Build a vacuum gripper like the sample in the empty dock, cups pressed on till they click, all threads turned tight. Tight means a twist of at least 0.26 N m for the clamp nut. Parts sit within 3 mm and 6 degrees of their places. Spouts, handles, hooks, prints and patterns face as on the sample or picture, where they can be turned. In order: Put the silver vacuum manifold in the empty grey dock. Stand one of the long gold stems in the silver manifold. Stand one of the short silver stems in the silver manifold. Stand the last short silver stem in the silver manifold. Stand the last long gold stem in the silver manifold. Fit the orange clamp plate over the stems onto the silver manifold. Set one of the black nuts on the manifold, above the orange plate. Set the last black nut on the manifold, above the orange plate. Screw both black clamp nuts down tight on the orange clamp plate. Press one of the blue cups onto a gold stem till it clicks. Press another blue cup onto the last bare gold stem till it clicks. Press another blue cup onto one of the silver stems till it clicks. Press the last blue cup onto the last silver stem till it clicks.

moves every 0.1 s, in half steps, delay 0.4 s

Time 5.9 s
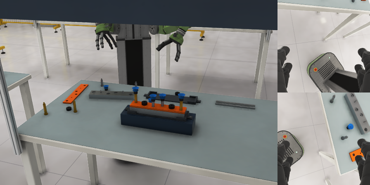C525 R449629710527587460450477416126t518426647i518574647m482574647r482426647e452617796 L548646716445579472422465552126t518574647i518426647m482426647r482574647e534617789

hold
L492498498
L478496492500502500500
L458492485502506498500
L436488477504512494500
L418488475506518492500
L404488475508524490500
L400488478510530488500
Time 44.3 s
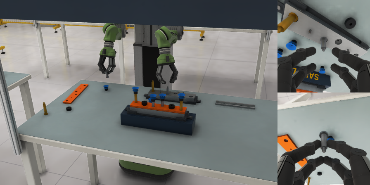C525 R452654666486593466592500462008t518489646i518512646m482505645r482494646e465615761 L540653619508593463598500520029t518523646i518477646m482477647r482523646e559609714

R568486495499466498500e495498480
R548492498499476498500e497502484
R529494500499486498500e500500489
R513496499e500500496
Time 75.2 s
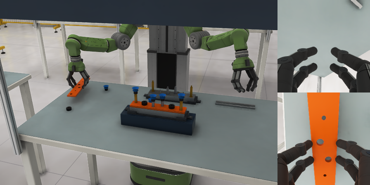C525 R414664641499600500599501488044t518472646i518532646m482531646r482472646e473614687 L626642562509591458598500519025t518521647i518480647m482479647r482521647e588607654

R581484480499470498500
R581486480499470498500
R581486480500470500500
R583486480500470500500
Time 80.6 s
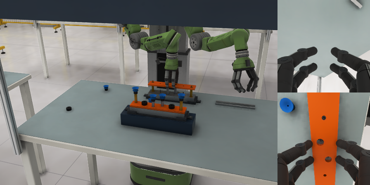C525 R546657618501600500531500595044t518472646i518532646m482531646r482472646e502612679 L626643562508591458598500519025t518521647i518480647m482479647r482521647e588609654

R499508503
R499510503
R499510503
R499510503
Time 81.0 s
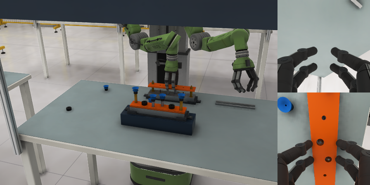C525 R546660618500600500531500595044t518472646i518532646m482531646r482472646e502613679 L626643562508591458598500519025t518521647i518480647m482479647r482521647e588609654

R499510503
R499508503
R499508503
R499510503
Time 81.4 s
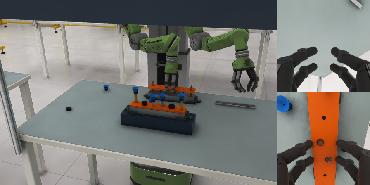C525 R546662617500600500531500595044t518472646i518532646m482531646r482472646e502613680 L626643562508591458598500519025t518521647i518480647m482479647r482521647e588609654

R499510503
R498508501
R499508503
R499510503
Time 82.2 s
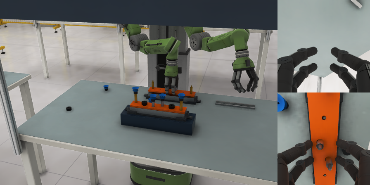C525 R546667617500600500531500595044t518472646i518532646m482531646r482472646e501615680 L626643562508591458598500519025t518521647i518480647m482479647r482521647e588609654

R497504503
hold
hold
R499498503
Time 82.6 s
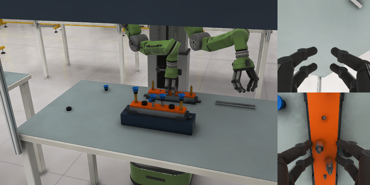C525 R546669617500600500531500595044t518472646i518532646m482531646r482472646e501615680 L626643562508591458598500519025t518521647i518480647m482479647r482521647e588609654

hold
hold
hold
R499498503
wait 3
Rt500509498i500485497m500485497r500513497
Rt500503499i500496499m500496499r500504499
Rt500499500i500501500m500501500r500499500
Rt500499500i500501500m500501500r500499500
Rt500498500i500502500m500502500r500499500
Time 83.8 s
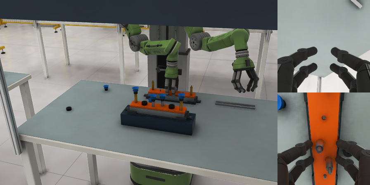C525 R546669617500600500531500595046t518471646i518532646m482532646r482471646e501615680 L626643562508591458598500519025t518521647i518480647m482479647r482521647e588609654

Rt500498500i500502500m500502500r500498500
Rt500493500i500506500m500506500r500493500
Rt500492500i500506500m500506500r500492500
Rt500494500i500504500m500504500
Ri500501500m500501500
R499496503
R497486503
R496470502
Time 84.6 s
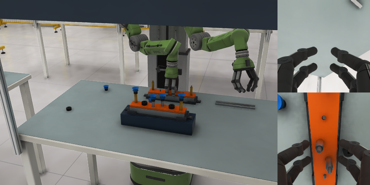C525 R546669617500600500531500595058t518464647i518538646m482538646r482464646e501615680 L626643562508591458598500519025t518521647i518480647m482479647r482521647e588609654

R494444501
R487426500
R463428497500498500500
R437440492501496502500
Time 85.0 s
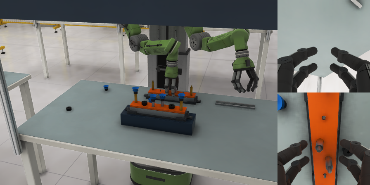C525 R546668618500600500530500595062t518461647i518539646m482539646r482461646e501615680 L626643562508591458598500519025t518521647i518480647m482479647r482521647e588609654

R407462485501496502500
R388482481501494502500
R380496482501494502500
R380502482501494502500
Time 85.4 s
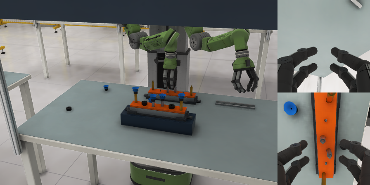C525 R542654617501600499530500595062t518461647i518539646m482539646r482461646e500611680 L626643562508591458598500519025t518521647i518480647m482479647r482521647e588609654

R381504480501494502500
R381506480499494503500
R379508481499494503500
R380510482501494502500
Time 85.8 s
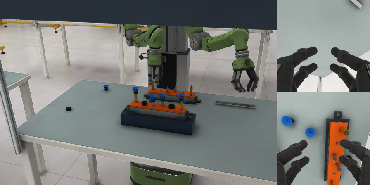C525 R520649613501600500526500597062t518461647i518539646m482539646r482461646e494608683 L626643562508591458598500519025t518521647i518480647m482479647r482521647e588609654

R380510482500494500500
R379510481499494503500
R379510481499494503500
R379512481499494503500
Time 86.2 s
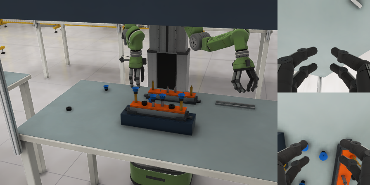C525 R495650608501600500522500598062t518461647i518539646m482539646r482461646e489607683 L626643562508591458598500519025t518521647i518480647m482479647r482521647e588609654

R380512482499494503500
R380512482499494503500
R381512480498494501500
R381514480499494503500
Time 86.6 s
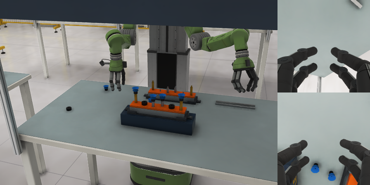C525 R470652604501600501518499598062t518461647i518539646m482539646r482461646e484606678 L626643562508591458598500519025t518521647i518480647m482479647r482521647e588609654

R382516482499494503500
R383516481499494503500
R386516482498494501500
R394516485498494501500
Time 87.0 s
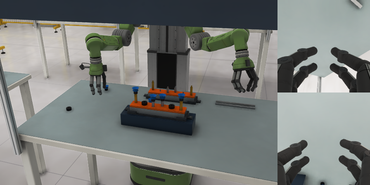C525 R445655599501600501513499599062t518461647i518539646m482539646r482461646e475604669 L626643562508591458598500519025t518521647i518480647m482479647r482521647e588609654

R415518488
R440518490497498503500
R469518494
R489514501
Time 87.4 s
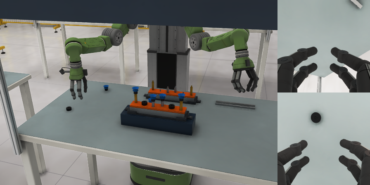C525 R420659595501600501509499600062t518461647i518539646m482539646r482461646e462599659 L626642562508591458598500519025t518521647i518480647m482479647r482521647e588609654

R499508503
hold
hold
hold
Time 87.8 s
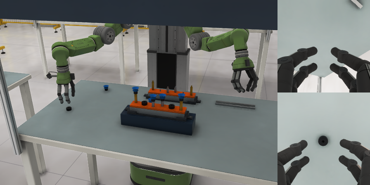C525 R406663593500600500506500600062t518461647i518539646m482539646r482461646e454596654 L626642562508591458598500519025t518521647i518480647m482479647r482521647e588609654

hold
R502512499t500503500i500497500m500497500r500503500
R502528499t500509500i500491500m500491500r500509500
R503542501t500512500i500488500m500488500r500512500
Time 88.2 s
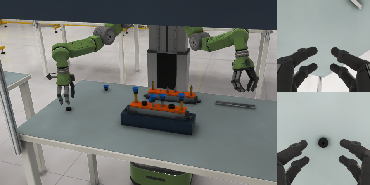C525 R406664593500600500507500600062t518461647i518539646m482539646r482461646e454596654 L626642562508591458598500519025t518521647i518480647m482479647r482521647e588609654

R503548501t500512500i500488500m500488500r500512500
R501540502500500500500t500507500i500489500m500489500r500511500
R501526502t500504499i500494499m500494499r500506499
R501512502t500502500i500499500m500499500r500501500
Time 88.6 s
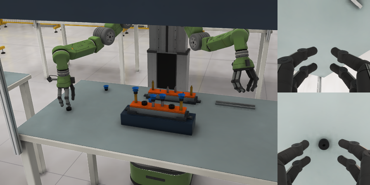C525 R406668592500600500507500600052t518467647i518534646m482534646r482466646e453597653 L626642562508591458598500519025t518521647i518480647m482479647r482521647e588609654

Rt500501500i500499500m500499500r500501500
Rt500505499i500492498m500492498r500508498
Rt500502500i500499500m500499500r500501500
Rt500504499i500495499m500495499r500505499
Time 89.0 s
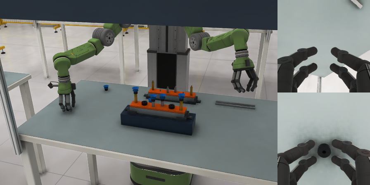C525 R406676592500600501507499600031t518476646i518523646m482523646r482478646e453598652 L626642562508591458598500519025t518521647i518480647m482479647r482521647e588609654

Rt500500501i500501502m500501502r500499502
Rt500503501i500497501m500497501r500502501
Rt500503501i500497501m500497501r500503501
Rt500505500i500495500m500495500r500505500
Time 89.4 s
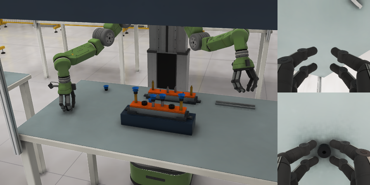C525 R406676592500600500507500600022t518481646i518519646m482519646r482482646e453598652 L626642562508591458598500519025t518521647i518480647m482479647r482521647e588609654

Rt500506500i500495500m500495500r500505500
Rt500505500i500495500m500495500r500505500
Rt500505500i500495500m500495500r500505500
Rt500505500i500495500m500495500r500505500
Rt500505500i500495500m500495500r500505500
Rt500501500i500495500m500494500r500505500
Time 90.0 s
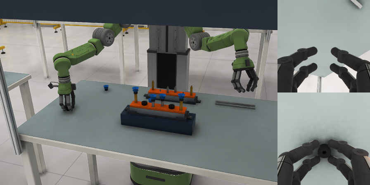C525 R406676592500600500507500600014t518485647i518515647m482515647r482485647e453598652 L626642562508591458598500519025t518521647i518480647m482479647r482521647e588609654

Rt500499500i500499500m500494500r500505500
Rt500514493i500482490m500481490r500518490
Rt500526485i500467478m500467477r500533478
Rt500526485i500466477m500466475r500534476 L498498501
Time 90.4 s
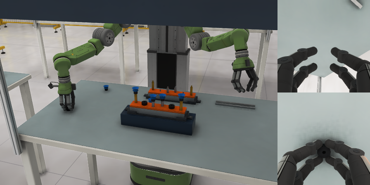C525 R406676592500600500507500600003t518491647i518510647m482510647r482491647e453598652 L626642562508591458598500519025t518521647i518480647m482479647r482521647e588609654

R499490503t499519489i500473483m500473482r500527482 L486498502500502500500
R499482503r500528482 L469498503503504501500
R502472504r500527482 L441496505505506502500
R502464504 L417494505507508501500
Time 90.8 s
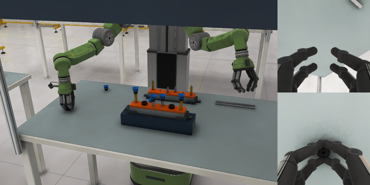C525 R406676592500600500507500600000t519497644i518503644m482502645r482497644e453598652 L626642562508591458598500519025t518521647i518480647m482479647r482521647e588609654

R501464502 L398494507510510502500
R501468502 L388492510510512502500
R501478502m500473482r500528482 L383494514512514501500
R501484502 L383496518512514501500
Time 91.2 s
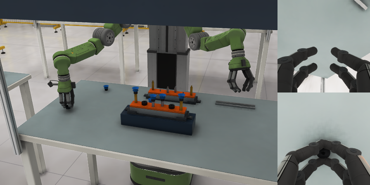C525 R406673592500600500507500600000t519497645i518503644m482502644r482497644e453598653 L619642562507591460599500517025t518521647i518480647m482479647r482521647e587608655

L383496523512514503500
R501496502 L385498526512514503500
L386498530512514501500
Re498500496 L386498535512514501500e488486497
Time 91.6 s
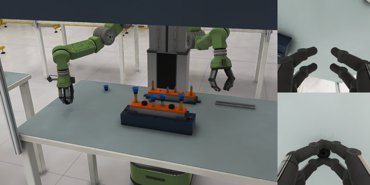C525 R406667592500600500507500600000t519497645i518503644m482502644r482497644e454597653 L595641564504594466600499509025t518521647i518480647m482479647r482521647e583608657

L389500540512514501500
L389500542512514501500
L391502545512514501500
L393502549512514501500
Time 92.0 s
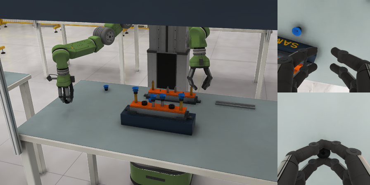C525 R406666592500600500507500600000t519497645i518503644m482502644r482497645e453596653 L570640569501597474600499499025t518521647i518480647m482479647r482521647e581606657

L395504555512514501500
Ri500472482 L397504558512514501500
Rt499520488i500472481m500472481r500529481 L399504562512512501500
Ri500471481 L402504565511512499500
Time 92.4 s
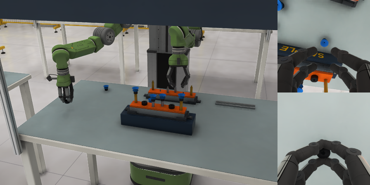C525 R406666592500600500507500600000t519497645i518503644m482502644r482497645e453597653 L546641578499598482599499489025t518521647i518480647m482479647r482521647e577604656

L405506567511512499500
Rt499519488i500473482m500473482r500528481 L411506565511512499500
Re499500498 L428504555509510500500e465488492
L445504543507508501500
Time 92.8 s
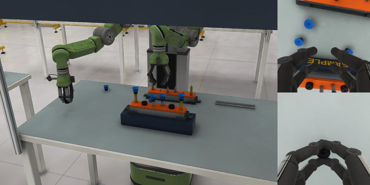C525 R406666592500600500507500600000t520497645i518503644m482502644r482497645e453597653 L523642591499600490598499479025t518521647i518480647m482479647r482521647e571603654

L467502528505506502500
L485500516
L496500506
hold
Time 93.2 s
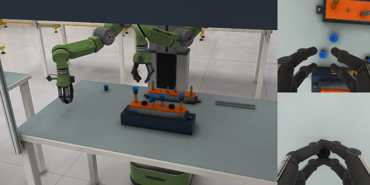C525 R406666592500600500507500600000t520497645i518503644m482502644r482497645e453597653 L504643604500600497596499471025t518521647i518480647m482479647r482521647e563601652

hold
hold
L503498501
hold
